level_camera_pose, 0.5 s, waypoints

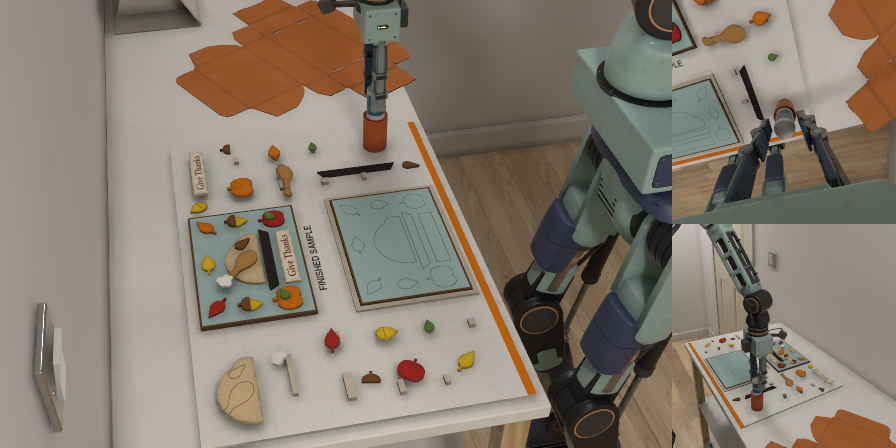R 63 894 1366, 1 100 -1, -19 1 98, 46. Base. Camera 1018, 0 66 75, 100 1 0
R516723591501600499481501598046 B500500500

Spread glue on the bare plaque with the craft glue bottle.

R516727592500600500481500598046
